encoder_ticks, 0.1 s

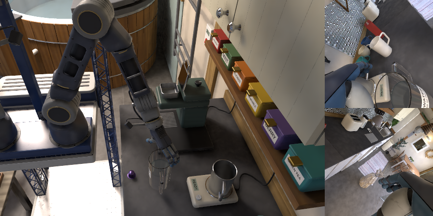R joints -36 -9 7 92 -25 70 46, 517 83 1471, 0 0 -100, 100 0 0, 81, tips 13 -10 103, 18 89 104, 3 90 105, -11 90 102. L joints 86 20 7 141 105 25 -148, 352 474 1071, 0 0 -100, -85 -53 0, 81, tips 13 31 89, 18 -110 90, 3 -111 91, -11 -111 88. Torso joints 682. Camera 936 361 1851, -72 14 -68, 15 99 4
1640,1945,2127,3094,1767,2847,2569,81,13,-10,103,18,89,104,3,90,105,-11,90,102,3024,2274,2128,3649,3241,2333,360,81,13,31,89,18,-110,90,3,-111,91,-11,-111,88,682

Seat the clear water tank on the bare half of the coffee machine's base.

1640,1945,2127,3094,1767,2847,2569,81,13,-10,103,18,89,104,3,90,105,-11,90,102,3018,2284,2123,3650,3271,2337,329,81,13,31,89,18,-110,90,3,-111,91,-11,-110,88,682
